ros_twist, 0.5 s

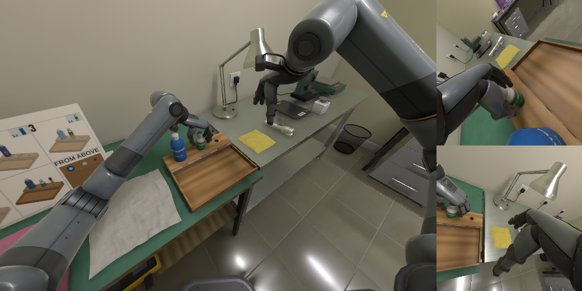R 525 -169 276, 0 0 -100, 100 0 0, 96, tips 17 -13 122, 29 106 123, 6 107 125, -18 107 121. L 609 42 88, 4 1 -100, -36 93 -1, 47, tips 16 -14 123, 26 -77 125, 6 -78 125, -15 -74 121. Camera 133 -5 498, 73 -4 -68, -6 -100 0

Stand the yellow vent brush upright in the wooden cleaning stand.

right_twist: {linear: {x: 0.000, y: 0.000, z: 0.000}, angular: {x: 0.00, y: 0.00, z: 0.00}}
right_gripper: {position: 0.096}
right_thumb: {thumb_x: 0.000, thumb_y: 0.000, thumb_z: 0.000}
right_index: {index_x: 0.000, index_y: 0.000, index_z: 0.000}
right_middle: {middle_x: 0.000, middle_y: 0.000, middle_z: 0.000}
right_ring: {ring_x: 0.000, ring_y: 0.000, ring_z: 0.000}
left_twist: {linear: {x: 0.000, y: 0.000, z: 0.012}, angular: {x: 0.00, y: 0.00, z: 0.00}}
left_gripper: {position: 0.050}
left_thumb: {thumb_x: -0.001, thumb_y: -0.005, thumb_z: 0.000}
left_index: {index_x: 0.000, index_y: 0.000, index_z: 0.000}
left_middle: {middle_x: 0.000, middle_y: 0.000, middle_z: 0.000}
left_ring: {ring_x: 0.000, ring_y: 0.000, ring_z: 0.000}
